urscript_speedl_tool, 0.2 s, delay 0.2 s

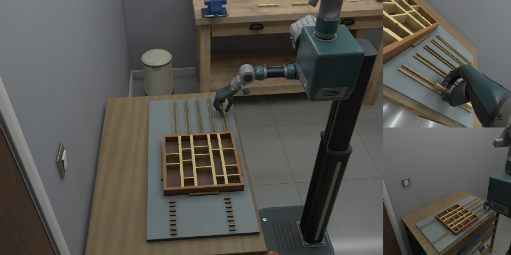R 128 1276 1582, -1 100 -1, -100 -1 -7, 13, tips 15 33 124, 24 59 125, 6 62 125, -10 40 66, -21 39 59. Base. Camera 2147, -1 66 75, 100 2 0

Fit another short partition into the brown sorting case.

speedl(in_tool([0.001, -0.001, 0.002, 0.00, 0.00, 0.00]), a=5)
rq_move(255)
set_thumb([0.001, 0.020, -0.001])
set_index([0.000, -0.017, 0.001])
set_middle([0.000, -0.014, 0.000])
set_ring([0.000, 0.000, 0.000])
set_little([0.000, 0.000, 0.000])
set_base([0.000, 0.000, 0.00])
